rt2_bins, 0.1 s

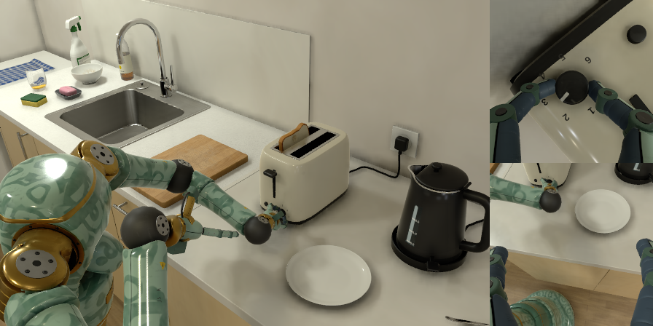R 299 -46 326, 44 71 -55, 85 -52 0, 83, tips 0 -50 96, 0 49 97. L 444 358 39, 37 85 -37, -52 53 67, 18, tips 0 15 97, 0 -14 96. Camera 382 -709 849, -2 86 -52, 100 -1 -5

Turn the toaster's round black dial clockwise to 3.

0 128 128 128 128 128 128 0 128 128 128 128 128 128 128 128 128 131 130 128 243 128 131 130 128 123 129
